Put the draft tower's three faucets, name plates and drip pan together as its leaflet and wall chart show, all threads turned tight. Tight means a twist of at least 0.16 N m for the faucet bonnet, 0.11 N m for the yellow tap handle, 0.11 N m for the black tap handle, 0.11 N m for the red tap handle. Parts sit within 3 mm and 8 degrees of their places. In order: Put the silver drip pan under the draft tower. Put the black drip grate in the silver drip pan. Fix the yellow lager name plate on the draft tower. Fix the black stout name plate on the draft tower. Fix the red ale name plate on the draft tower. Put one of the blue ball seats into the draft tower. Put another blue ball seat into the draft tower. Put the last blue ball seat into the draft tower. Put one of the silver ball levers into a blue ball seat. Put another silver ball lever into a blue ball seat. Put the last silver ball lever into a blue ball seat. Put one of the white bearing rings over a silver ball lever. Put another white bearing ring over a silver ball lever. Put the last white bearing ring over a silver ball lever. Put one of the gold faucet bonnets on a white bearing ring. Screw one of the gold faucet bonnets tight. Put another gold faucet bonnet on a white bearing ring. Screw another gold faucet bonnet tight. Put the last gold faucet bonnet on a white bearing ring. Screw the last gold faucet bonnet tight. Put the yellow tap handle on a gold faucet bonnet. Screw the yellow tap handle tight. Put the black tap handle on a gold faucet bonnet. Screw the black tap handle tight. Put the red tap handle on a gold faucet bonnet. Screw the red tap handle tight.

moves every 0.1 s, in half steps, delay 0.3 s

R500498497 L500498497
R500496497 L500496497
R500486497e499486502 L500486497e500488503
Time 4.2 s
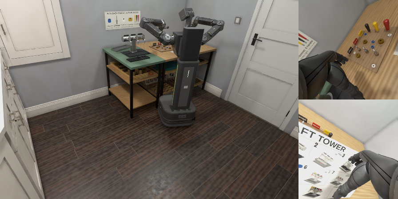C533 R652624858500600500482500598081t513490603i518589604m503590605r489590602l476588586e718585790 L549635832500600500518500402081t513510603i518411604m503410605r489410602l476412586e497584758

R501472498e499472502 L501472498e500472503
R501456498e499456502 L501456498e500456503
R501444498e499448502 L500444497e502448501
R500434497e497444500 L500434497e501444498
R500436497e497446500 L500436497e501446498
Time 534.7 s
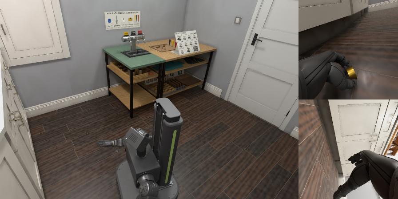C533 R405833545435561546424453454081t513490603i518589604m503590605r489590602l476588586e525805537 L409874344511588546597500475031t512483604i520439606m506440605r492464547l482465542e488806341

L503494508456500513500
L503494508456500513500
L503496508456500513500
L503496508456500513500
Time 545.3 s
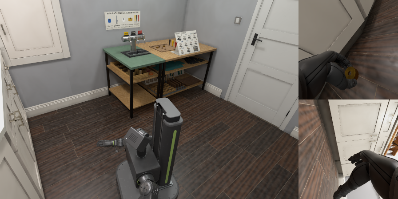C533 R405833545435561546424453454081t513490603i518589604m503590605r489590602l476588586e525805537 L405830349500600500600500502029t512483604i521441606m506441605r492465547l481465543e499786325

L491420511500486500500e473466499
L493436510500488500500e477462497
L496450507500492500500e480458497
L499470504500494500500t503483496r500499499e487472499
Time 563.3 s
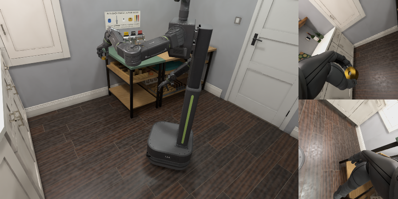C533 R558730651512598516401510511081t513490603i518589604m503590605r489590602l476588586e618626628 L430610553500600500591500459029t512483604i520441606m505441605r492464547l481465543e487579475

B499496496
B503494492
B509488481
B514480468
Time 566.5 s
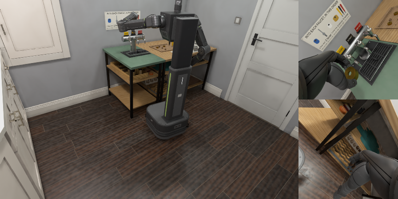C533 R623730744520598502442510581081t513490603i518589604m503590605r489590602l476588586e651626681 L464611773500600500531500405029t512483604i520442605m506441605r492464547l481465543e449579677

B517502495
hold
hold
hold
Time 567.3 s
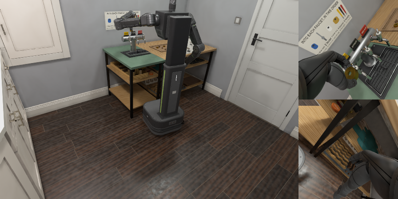C533 R616729755520598502445510583081t513490603i518589604m503590605r489590602l476588586e640626694 L459610789500600500528500404029t512483604i520442605m506441605r492464547l481465543e438579697

hold
hold
hold
hold
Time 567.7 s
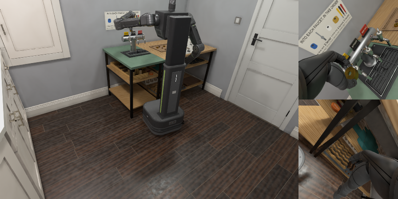C533 R615730756520598502445510583081t513490603i518589604m503590605r489590602l476588586e640626694 L458610790500600500528500404029t512483604i520442605m506441605r492464547l481465543e438579697

L493502519500492500500e503494518
L485504538500482500500e507484536
L479510555500474500500e512480551
L479512559500470500500e515478554
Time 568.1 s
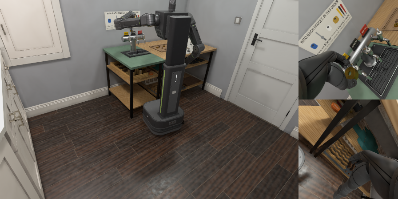C533 R615730756520598502445510583081t513490603i518589604m503590605r489590602l476588586e640626694 L458610790500600500528500404029t512483604i520442605m506441605r492464547l481465543e438579697

L480514550501472502500e516482550
L485512538503474501500e514488539
L490514522503482501500e510494526
L495516512503488501500e507496517
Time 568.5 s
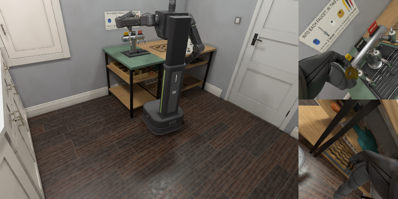C533 R615730756520598502445510583081t513490603i518589604m503590605r489590602l476588586e640626694 L454613800500600499543499410029t512483604i520442605m506441605r492464547l481465543e440576707

L499512504500494500500e503494510
Lt503482496i499509498e502498506
L500500500
hold
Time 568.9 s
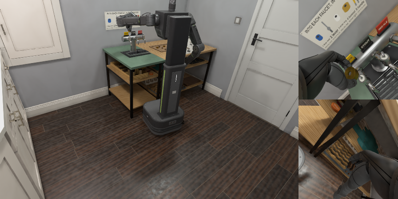C533 R616730756520598502445510583081t513490603i518589604m503590605r489590602l476588586e640626694 L453615803500600500551500414029t512483604i520442605m506441605r492464547l481465543e441575710

hold
hold
L503510497501492502500
L504522499501486502500
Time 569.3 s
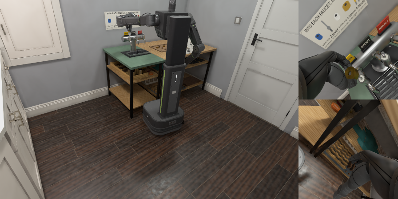C533 R615730756520598502445510583081t513490603i518589604m503590605r489590602l476588586e640626694 L452616803500600500551500414029t513483605i520441605m506441605r492464547l481465543e441575710

L504528499501482502500
L502526499502480499500e505502511
L501524497500478500500e505496511
L501522497500478500500e507494515
L501518497500478500500e507494515
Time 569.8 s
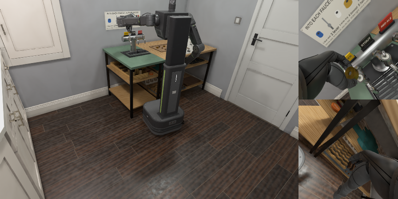C533 R615730756520598502445510583081t513490603i518589604m503590605r489590602l476588586e640626694 L453619803500600500556500417029t513483605i520441605m506441605r492464547l481465543e442576711

L502516499500480500500e507494515
L502514499500480500500e507492517
L501512497501480502500e507492517
L501506497501486502500t501483496e505494511
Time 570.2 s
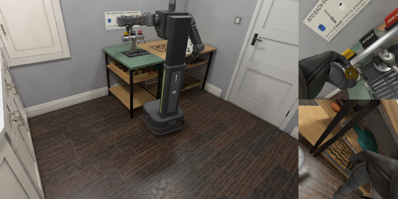C533 R615730756520598502445510583081t513490603i518589604m503590605r489590602l476588586e640626694 L453623803500600500566500425029t513483605i520441605m506441605r492464547l481465543e443575713

hold
hold
hold
hold
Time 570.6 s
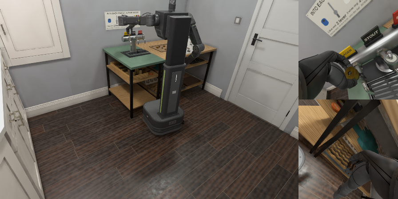C533 R615730756520598502445510583081t513490603i518589604m503590605r489590602l476588586e640626694 L453625803499600500574501433029t513483605i520441605m506441605r492464547l481465543e444574716

hold
hold
hold
L503498497
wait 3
L497506499499498498500
L496514499e501496504
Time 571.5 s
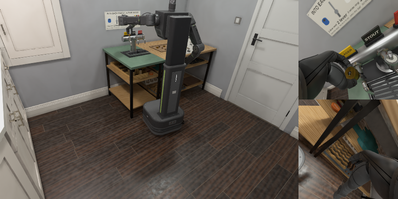C533 R615730756520598502445510583081t513490603i518589604m503590605r489590602l476588586e640626694 L453626803499600500575501434029t513483604i520441605m506441605r492464547l481465543e444574716

L496520501e502492506
L498520501e502492506
L502518499e501496502
L501512497
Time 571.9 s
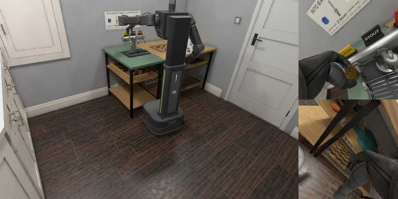C533 R615730756520598502445510583081t513490603i518589604m503590605r489590602l476588586e640626694 L452627803500600500575500434029t513483604i520441605m506441605r492464547l481465543e444574716

L501508497
hold
hold
hold
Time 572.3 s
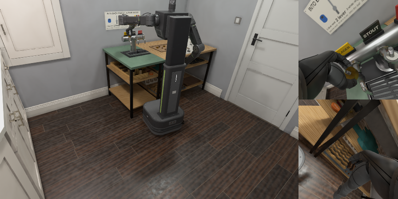C533 R615730756520598502445510583081t513490603i518589604m503590605r489590602l476588586e640627694 L452630803500600500576500435029t513483604i520441605m506441605r492464547l481465543e444573717

L501498497500516500500t502480494i498511497m499508497
L501498497500532500500t503474491i498514496m499511496
L501498497500542500500t503473491i498515496m499512496
L501496497502546499500
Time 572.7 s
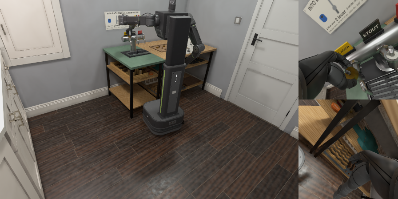C533 R615730756520598502445510583081t513490603i518589604m503590605r489590602l476588586e640627694 L452631803500600500576500435029t512483604i520441605m506440605r492464547l481465543e444574717

L501496497502546499500
L501496497501552497500
L501498497499578498500t502474491
L501498497499608498500e488488476
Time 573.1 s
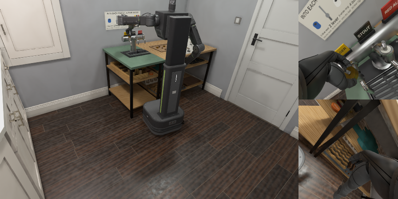C533 R615730756520598502445510583081t513490603i518589604m503590605r489590602l476588586e640627694 L452631803500600500558500418028t513482604i520441606m504441605r492464547l481465543e442573712

L501498497500626500500
L499498498502630499500
L499498498504632499500
L499498498505634496500
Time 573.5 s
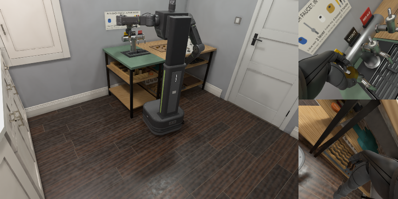C533 R615730756520598502445510583081t513490603i518589604m503590605r489590602l476588586e640626694 L452631803501600498513498401028t513481604i520440606m504440605r492464547l481465543e440572708

L504496499505604496500
L504496499505562496500t500475492i498517495
hold
hold
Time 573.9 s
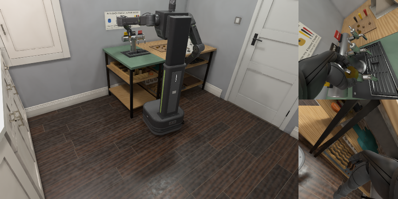C533 R616730756520598502445510583081t513490603i518589604m503590605r489590602l476588586e640626694 L452631803499600498448498414028t514481604i520440606m504441605r492464547l481465543e442576712

hold
hold
Lt500484496i498510498m501507498
Lt500497500i500502500m500501500
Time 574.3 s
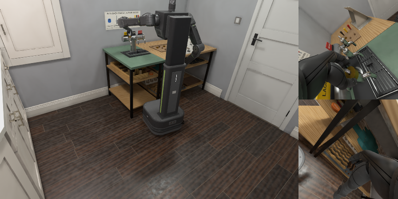C533 R615730756520598502445510583081t513490603i518589604m503590605r489590602l476588586e640626694 L452631803501600501427501431028t513482604i521441606m504441605r492464547l481465543e445579717

Lt500501500i500499500m500499500
L501498497t500501500i500498500m499499500
Lt500501500i500498500m500498500
Lt500502500i500497500m500498500
Lt500503500i500496500m500496500r500501502l500501502
Lt500502500m500497500r500501503
Lm501499500r500502506l501502504
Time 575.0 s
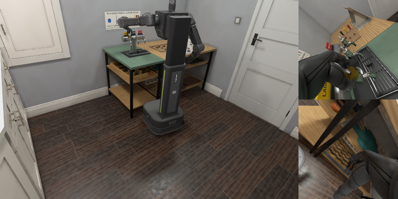C533 R615730756520598502445510583081t513490603i518589604m503590605r489590602l476588586e640626694 L452631803501600500427501431034t513485605i521438606m504438605r492464547l481465543e445578717

Lm501500500r500500504l500500503
L501498497498482501500t500499500i499500499r500500503l500500503
L499500498498440501500r500500502
L499500498498400501500e467466448
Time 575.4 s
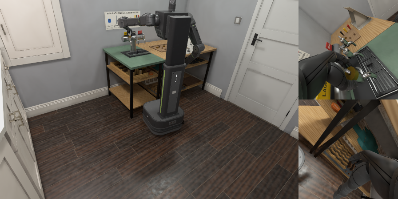C533 R615730756520598502445510583081t513490603i518589604m503590605r489590602l476588586e640626694 L452631803501600500427501431039t513487605i521435606m505435605r492465551l482466546e445578717

L501498497500378500500r500501502l501501502
L505498496502374499500e480460471
L508498498502374499500
L506498500504370499500
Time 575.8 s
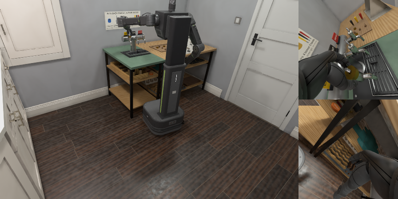C533 R615730756520598502445510583081t513490603i518589604m503590605r489590602l476588586e640626694 L451631803499600498457498410038t513486605i520435605m505435605r492465554l481466548e442577712

L503496503503364501500
L501496502503364503500
L501494502503398503500
L502496499503442503500
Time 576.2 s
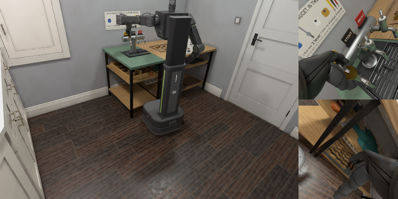C533 R615730756520598502445510583081t513490603i518589604m503590605r489590602l476588586e640627694 L452631803502600498530498405038t513486605i520435605m505435605r492466555l482467550e440571709

hold
hold
hold
hold
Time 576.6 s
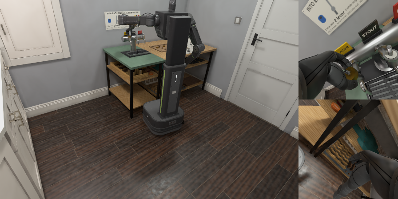C533 R616730756520598502445510583081t513490603i518589604m503590605r489590602l476588586e640627694 L452631803501600501575500434038t513486605i520435605m505435605r492466555l482467550e444573716

Lt500495500i500505500m500505500
hold
Lt500495500m500505500
Lt499500500m500501500
Lt500491498i500503499m500505498l500500499
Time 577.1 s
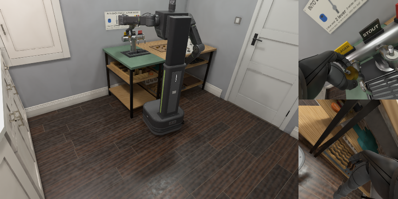C533 R615730756520598502445510583081t513490603i518589604m503590605r489590602l476588586e640627694 L452631803501600500576500435036t513485605i520436605m505437605r492466555l482467550e444573717

Lt501480495i499508499m500510497r500500498l500500498
Lt503472491i499512497m499513495
Lr500500498l501500498
Li498513497m500514495r500500498l501500498
Lm500514495r500500498
L499498498500522500500r500500498l500500498
L500498500500564500500
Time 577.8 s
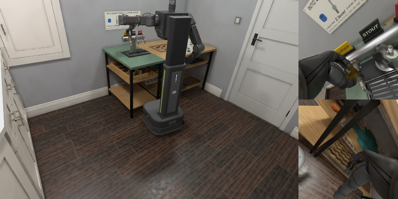C533 R616730756520598502445510583081t513490603i518589604m503590605r489590602l476588586e640627694 L452631803501600500576500434028t513481604i520440605m505440605r492466553l483467548e444573717

L501498497500604500500t502473491r500500498l500500498e474488450
L501500497500628500500
L501500497502634499500r500500498l500499498
L499498498502630499500
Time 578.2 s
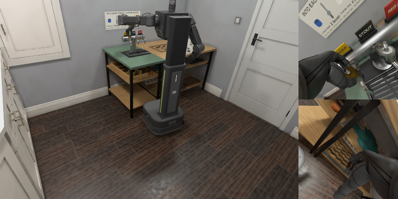C533 R616730756520598502445510583081t513490603i518589604m503590605r489590602l476588586e640627694 L452631803501600499553499415028t514481605i519440605m504440605r492466550l482467545e442573712

L499498498504626499500
L499498498504630499500r499499499l500499499
L502498499505630496500
L504498499505596494500
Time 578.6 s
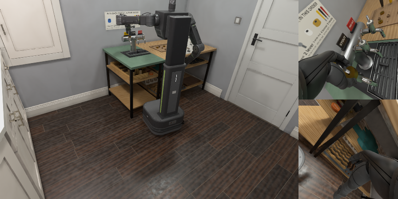C533 R615730756520598502445510583081t513490603i518589604m503590605r490590602l476588586e640626694 L452631803500600498489498401028t514481604i519440605m504440605r492466549l482466543e440572708

L504498499505554494500
Lt499474491r500499499
hold
hold
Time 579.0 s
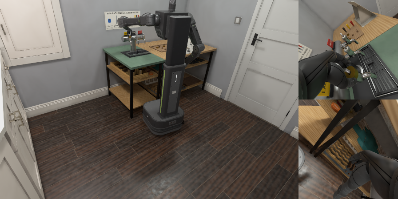C533 R615730756520598502445510583081t513490603i518589604m503590605r489590602l476588586e640626694 L452631803500600500431500428028t514481605i519440605m504440605r491465548l482465543e444578715

hold
Lt500486497i500507499m500507498
Lt501500500i500499500m500501500
Lt500501500m500499500
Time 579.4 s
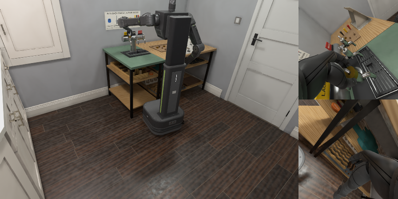C533 R615730756520598502445510583081t513490603i518589604m503590605r489590602l476588586e640626694 L452631803501600500427501431028t513481604i519440605m504440605r491465547l482465543e445579717

Lt500501500i500498500m500498500
Lt500501500i500498500m500498500
Lt500502500i500497500m500497500
Lt500503500m500497500
Lm500498500
Lr500502502l500502502
Lm501500500r500501505l500501504
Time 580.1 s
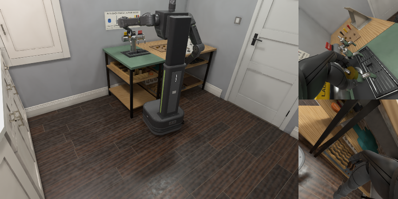C533 R615730756520598502445510583081t513490603i518589604m503590605r489590602l476588586e640626694 L452631803501600500427501431037t513485605i520436605m504436605r491465547l482465543e445579717

L499498498499474503500t499500500r500501504
L499498498497430503500l500500502e472474458
L499498498499392503500r500500502l500500501
L503498495500378500500t500499500l500500501
L507498496504376499500r500500502
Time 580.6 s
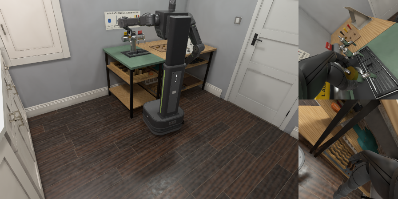C533 R615730756520598502445510583081t513490603i518589604m503590605r489590602l476588586e640626694 L452631803501600500430501429039t513487605i520435605m505435605r492466551l482466546e445578716

L508498498504374499500r500500502l500500501
L505496503504368499500l500500501
L501496504504362501500r500500502l501500501
L499494503503368503500l501500501
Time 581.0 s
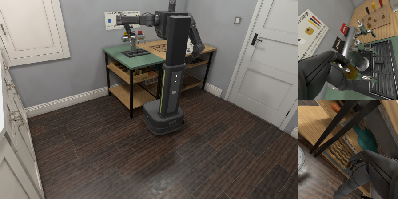C533 R615729756520598502445510583081t513490603i518589604m503590605r489590602l476588586e640626694 L452631802500600498496498400038t513486605i520435605m505435605r492466553l481466547e440570708

L500494500503408503500
L502496499501450502500l500500501
hold
hold
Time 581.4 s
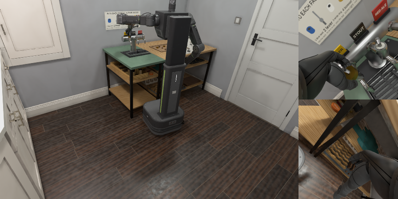C533 R615730756520598502445510583081t513490603i518589604m503590605r489590602l476588586e640626694 L452631803502600499560499420038t513486605i520435605m505435606r492466555l482467548e442571713

hold
Lt500499500m500501500l500501501
Lt500494500i500505500m500506500
hold
